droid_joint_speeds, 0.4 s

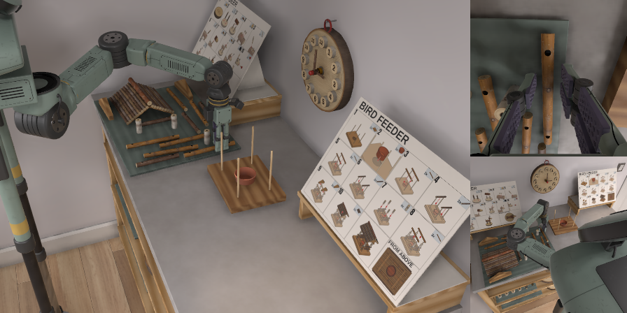R joints -49 100 93 99 80 86 -53, 745 -6 35, -1 0 -100, 5 -100 0, 32. Torso joints 603. Base. Camera 233 -1357 982, 32 76 -57, 92 -38 1

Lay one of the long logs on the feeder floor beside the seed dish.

[0.00, -0.02, 0.02, 0.01, 0.02, -0.03, -0.01, 0.74, 0.000, 0.000, 0.000, 0.000]
